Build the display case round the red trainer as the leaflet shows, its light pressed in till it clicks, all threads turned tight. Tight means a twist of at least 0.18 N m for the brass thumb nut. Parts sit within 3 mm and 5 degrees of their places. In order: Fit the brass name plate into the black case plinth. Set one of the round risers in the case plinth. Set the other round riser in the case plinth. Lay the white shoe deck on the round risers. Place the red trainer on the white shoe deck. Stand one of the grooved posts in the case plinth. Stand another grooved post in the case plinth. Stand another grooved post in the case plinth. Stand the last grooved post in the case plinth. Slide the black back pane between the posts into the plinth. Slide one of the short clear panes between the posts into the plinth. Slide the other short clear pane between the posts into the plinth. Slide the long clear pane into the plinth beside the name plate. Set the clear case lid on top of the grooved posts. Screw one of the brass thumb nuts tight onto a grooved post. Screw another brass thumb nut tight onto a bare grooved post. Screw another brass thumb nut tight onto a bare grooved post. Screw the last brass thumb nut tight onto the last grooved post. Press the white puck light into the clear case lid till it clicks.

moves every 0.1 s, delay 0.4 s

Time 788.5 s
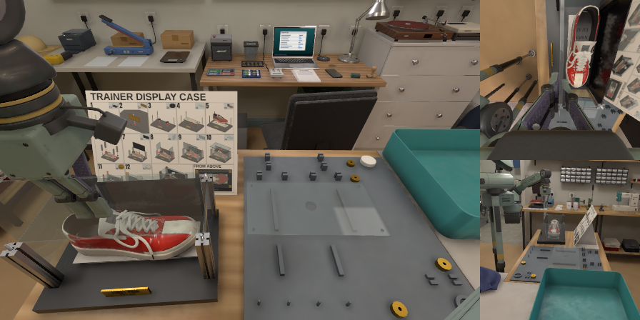C540 R446564301500600500494500600002e409541227 E471541

hold
hold
hold
R500500499
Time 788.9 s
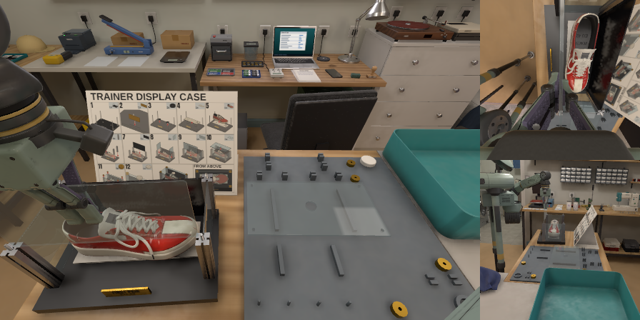C540 R441568301500600501494499600002e411541222 E471541

R499501499501500500500
R499502499
R499503499
R500504499
R500504500
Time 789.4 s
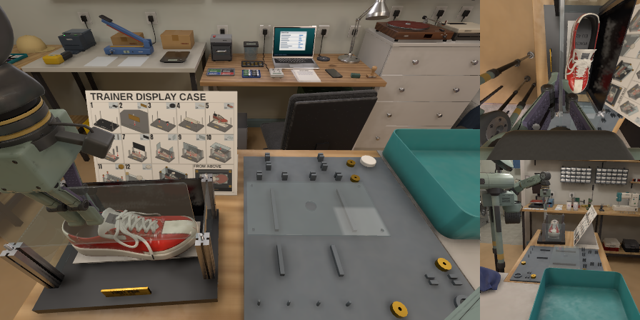C540 R441568301500600501494499600002e411541221 E471541

hold
R500501500
hold
hold
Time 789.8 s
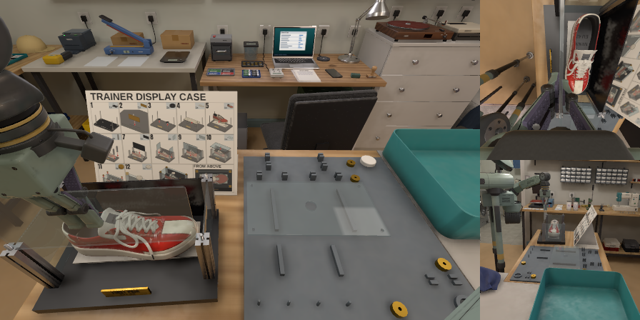C540 R441570300500600502494498600002e410542221 E471541

hold
R500509500
R500521500
R500532501
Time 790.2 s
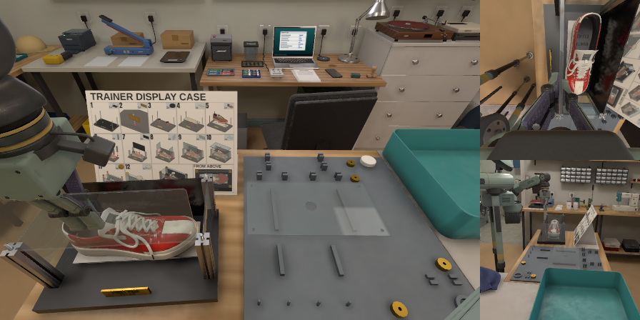C540 R441570300500600502494498600002e410543221 E471541

R500538500
R501542500
R501542500e496518493
R500538500
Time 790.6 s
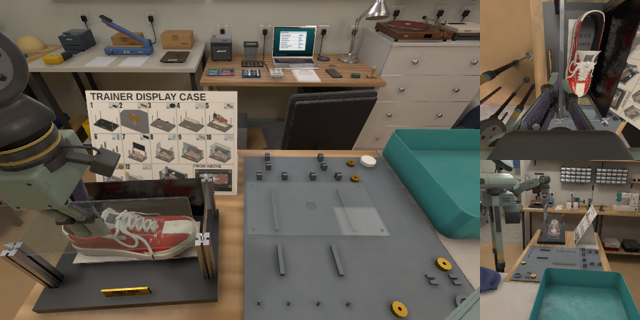C540 R441576300500600502494498600002e409545220 E471541

R500530500
R500522500
R500514500
R501509500
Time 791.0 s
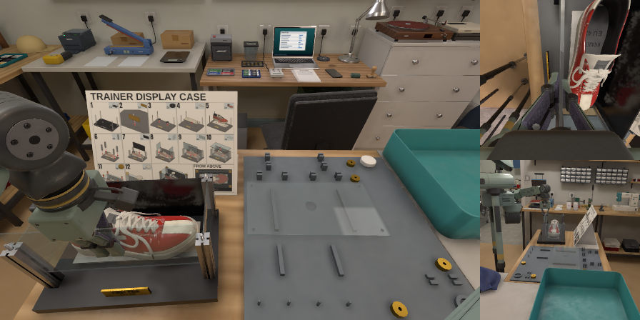C540 R441594300500600502494498600002e407553218 E471541

R500506500
R500503500
hold
hold
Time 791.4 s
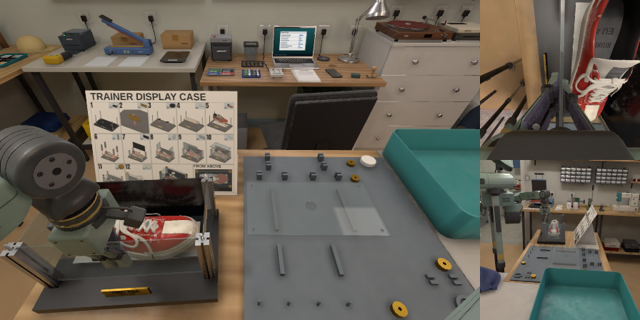C540 R441603300500600502494498600002e406559217 E471541

R500500500500500500510
R500500500500500500507
hold
hold
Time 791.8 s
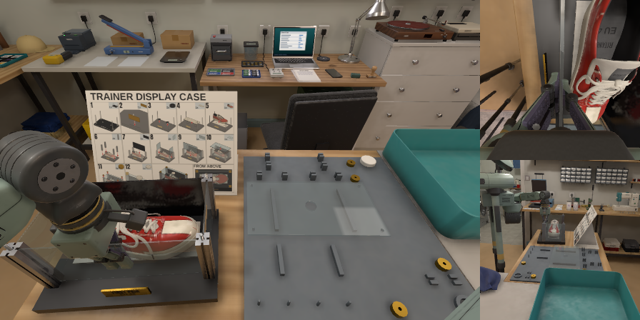C540 R441604300500600502494498600002e406559217 E471541

R500493500
R500482500
R500468500
R500456500
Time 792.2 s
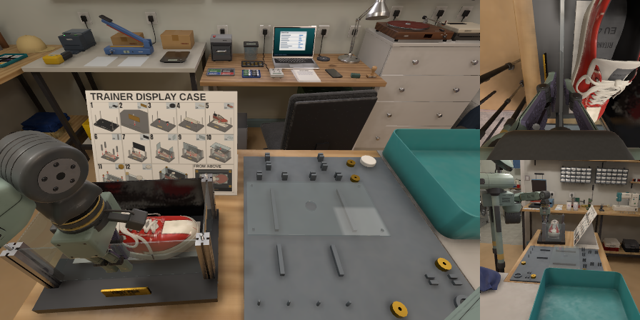C540 R441604301500600502494498600013e406559217 E471541

R500450500
R502445503
R510457512500500499540
R522477527500500499540e504471532
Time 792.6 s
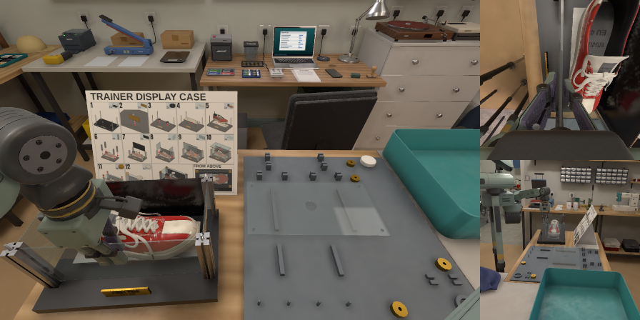C540 R441592301500600502494498600013e407553218 E471541

R532497536500501500540
R541505537500501500540
R545509531500501500540e499492554
R549510527500501500540e500497557
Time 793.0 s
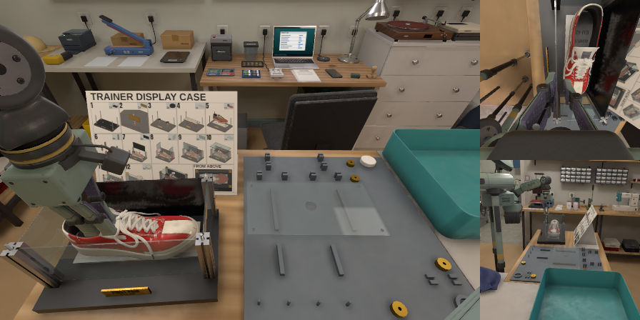C540 R443575304501600503494497600014e409545223 E471541

R551511524500501500540e502503561
R551511520500501500538e505507561
R552511517e509507559
R553510515e514506557
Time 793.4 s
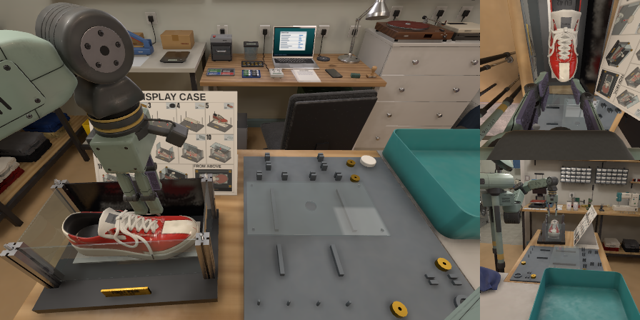C540 R461577319500600502495498600045e410536242 E471541

R553510513500501499500e520504555
R554510512e524507556
R555510511500501499500e529507555
R555510509e533503549
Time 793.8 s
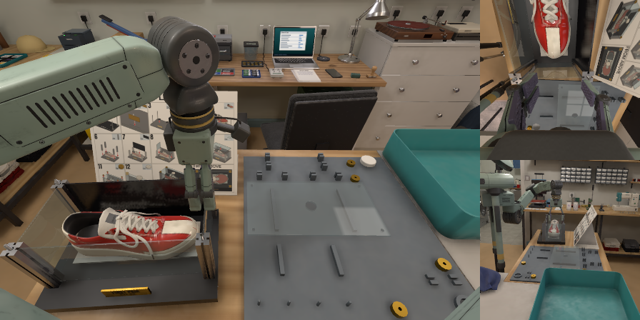C540 R486582328499600501496499600086e414538275 E471541

R555510508500501500500e537508549
R555510507e540507545
R555510506500501499500e543504539
R554509505500501499500e544510537
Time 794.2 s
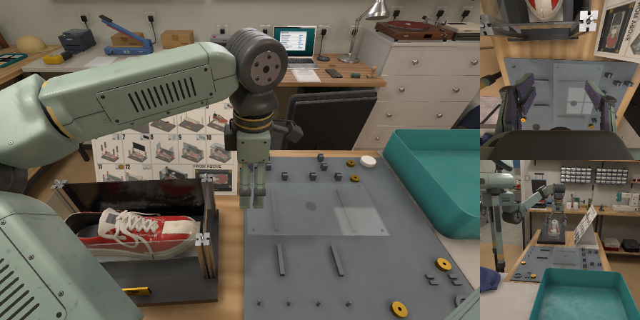C540 R506586332500600501498499600088e423540292 E471541

R554511505500501499500e545512534
R554515504e547508528
R543521503
R524530501500501499500
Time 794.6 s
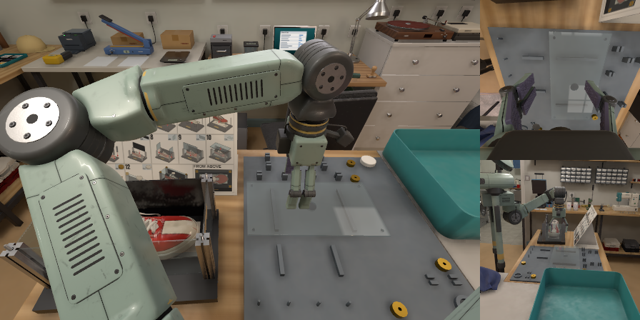C540 R532590335500600500499500600088e445543316 E471541

R508531501
R501523501
R500512500
R499505500
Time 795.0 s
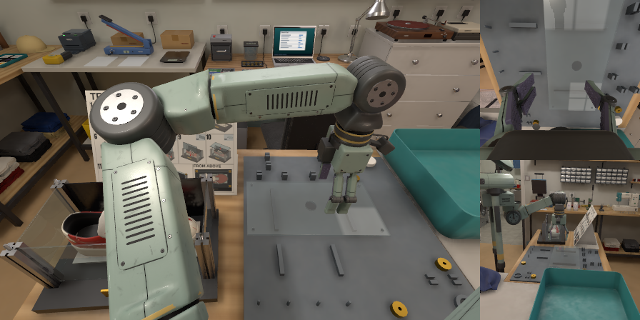C540 R550599336500600500500500600088e460546325 E471541

hold
hold
hold
hold
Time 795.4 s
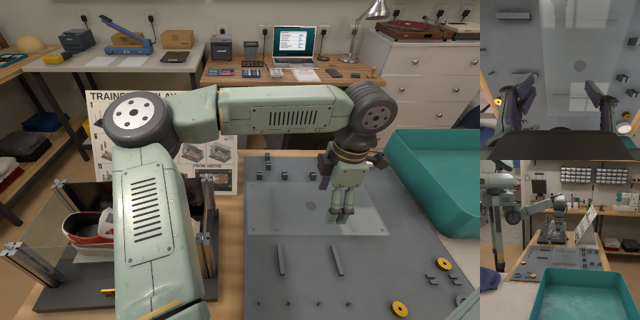C540 R550606336500600500500500600088e460549326 E471541

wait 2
R497508500501500501497
R493518499
R492527499
R492531499
R495530499
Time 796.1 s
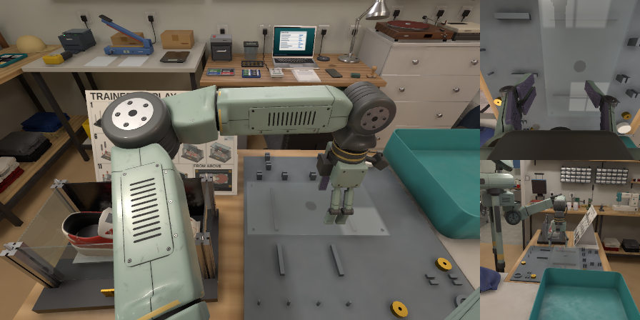C540 R550606336500600500500500600088e460550326 E471541

R498527499
R500519500
R500511500
R500505500
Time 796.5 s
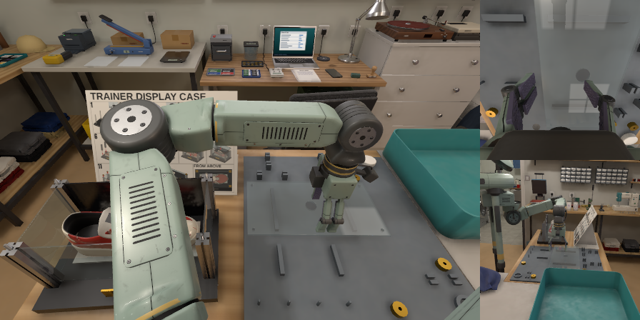C540 R547618336499600501501499600085e457555327 E471541

hold
hold
R500499500500500500479
hold
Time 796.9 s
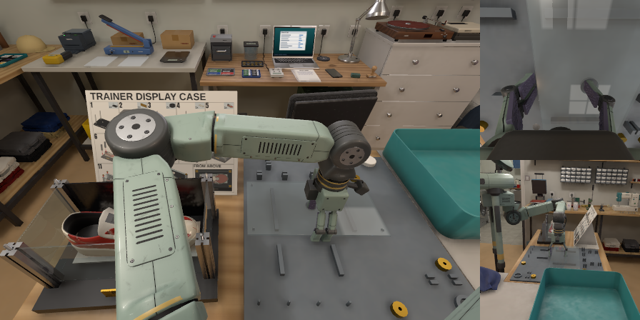C540 R546625336500600500501500600085e457557327 E471541

R500500500
hold
hold
hold
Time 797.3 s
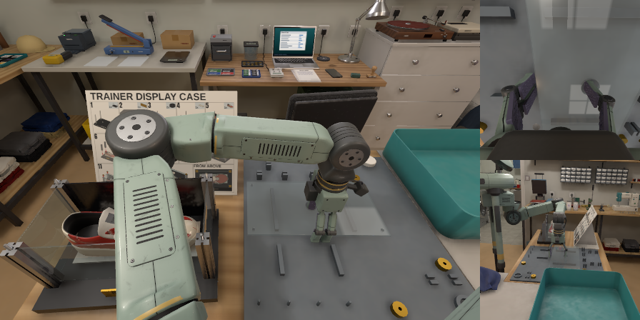C540 R546625336500600501501499600082e457557327 E471541

hold
hold
hold
hold
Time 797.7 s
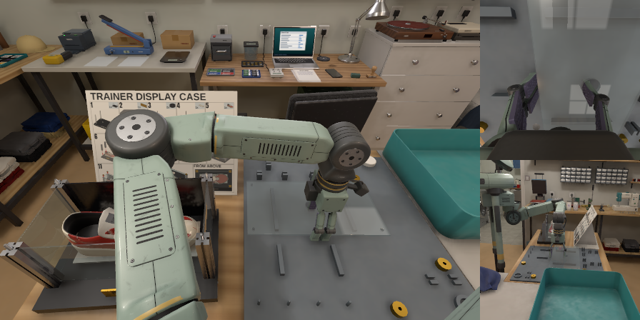C540 R547625336500600500501500600074e457557327 E471541

R500489501
R500476501
R501460500
R500450499
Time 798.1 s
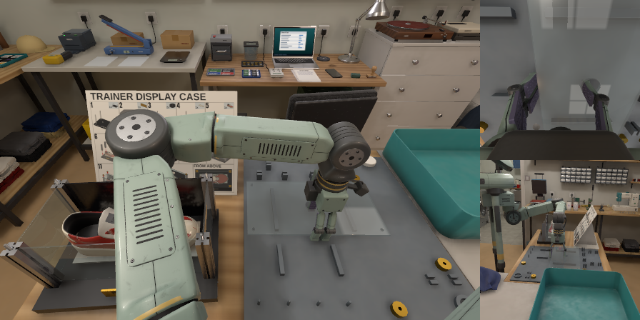C540 R547625336500600500501500600074e457557327 E471541

R500445500
R500445500
R500444500
R499445500
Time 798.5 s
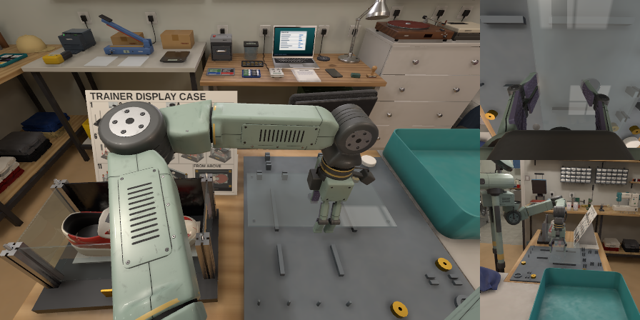C540 R547610336500600500500500600074e457551325 E471541

R496446500
R493445500
R487447499
R481450499
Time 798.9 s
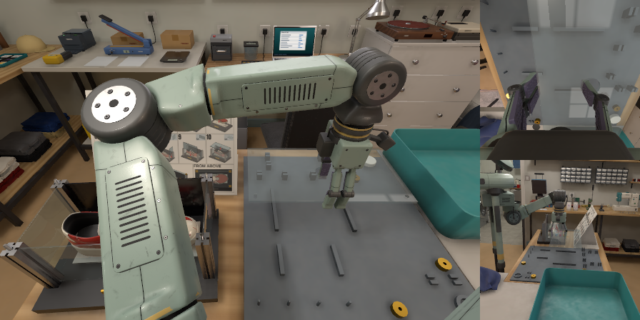C540 R546587336500600500500500600074e458541322 E471541

R471457498
R462464498501499500500
R453477497
R448489496
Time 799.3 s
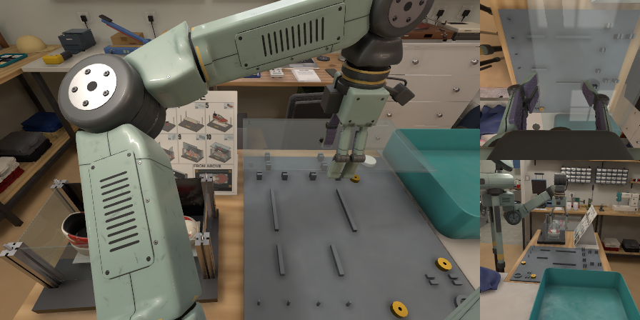C540 R541564335500600500501500600074e457532316 E471541

R445497495500499501500
R444499495500498501500
R446500494e461513473
R446500492501499500500e462506464
